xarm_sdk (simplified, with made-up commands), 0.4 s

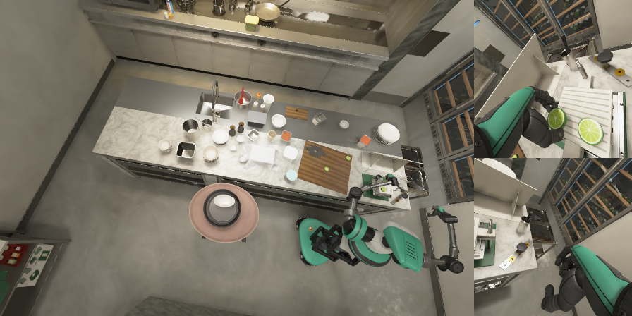R 456 -362 318, -1 0 -100, 92 -39 -1, 26, tips 16 18 107, 16 76 107, 6 43 75, -10 40 66, -21 39 59. L 616 -53 195, 0 1 -100, -89 46 1, 40, tips 15 -19 124, 24 -73 125, 6 -73 125, -10 -42 56, -22 -42 51. Base. Camera -496 1036 1925, 35 13 -93, 46 -88 5
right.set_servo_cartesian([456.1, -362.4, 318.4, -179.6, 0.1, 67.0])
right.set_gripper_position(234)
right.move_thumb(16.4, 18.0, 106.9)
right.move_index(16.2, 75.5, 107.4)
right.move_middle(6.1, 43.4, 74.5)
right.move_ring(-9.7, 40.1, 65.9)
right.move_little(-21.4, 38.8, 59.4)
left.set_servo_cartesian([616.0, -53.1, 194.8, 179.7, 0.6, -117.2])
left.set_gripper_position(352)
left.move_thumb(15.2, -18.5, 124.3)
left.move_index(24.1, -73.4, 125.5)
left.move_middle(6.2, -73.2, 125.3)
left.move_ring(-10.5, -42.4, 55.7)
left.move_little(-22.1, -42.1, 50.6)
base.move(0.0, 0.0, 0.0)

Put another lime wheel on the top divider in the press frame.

right.set_servo_cartesian([456.0, -362.8, 319.0, -179.6, 0.1, 67.0])
right.set_gripper_position(233)
right.move_thumb(16.4, 17.9, 106.9)
right.move_index(15.9, 75.5, 107.3)
right.move_middle(6.1, 43.4, 74.2)
right.move_ring(-9.7, 40.1, 66.0)
right.move_little(-21.2, 38.8, 59.5)
left.set_servo_cartesian([616.1, -53.4, 187.4, 179.7, 0.3, -117.1])
left.set_gripper_position(224)
left.move_thumb(15.4, -28.6, 122.5)
left.move_index(22.9, -69.2, 124.8)
left.move_middle(6.1, -68.3, 124.1)
left.move_ring(-10.7, -42.7, 55.6)
left.move_little(-21.7, -42.1, 50.4)
